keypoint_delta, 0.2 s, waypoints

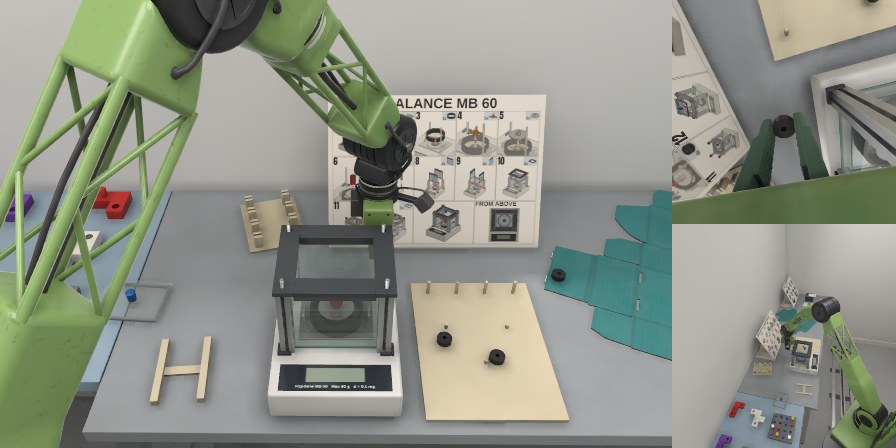R 61 730 803, 0 100 0, -2 0 -100, 25. Base. Camera 814, -1 64 77, 100 1 0

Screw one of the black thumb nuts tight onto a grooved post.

R500468500499499491500499509
